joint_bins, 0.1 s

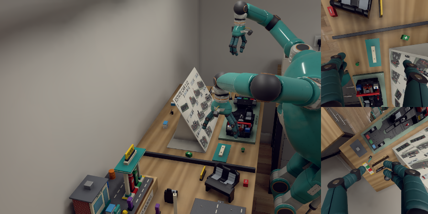R joints 112 90 -53 113 119 -113 -2, 386 -292 1130, 0 -1 -100, 51 86 -1, 40, tips 0 -29 145, 12 28 147, -12 28 147. L joints 133 88 -111 128 -75 72 48, 393 256 945, 0 0 -100, 98 -21 0, 126, tips 0 76 145, 12 -74 147, -12 -74 147. Torso joints 427. Base. Camera 227 1467 1688, 30 -84 -46, -95 -31 -6

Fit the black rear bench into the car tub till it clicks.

128 127 128 127 128 128 128 80 128 128 128 128 128 128 128 128 128 128 128 128 127 128 128 127 255 128 127 128 128 128 128 128 128 128 128 134 127 135
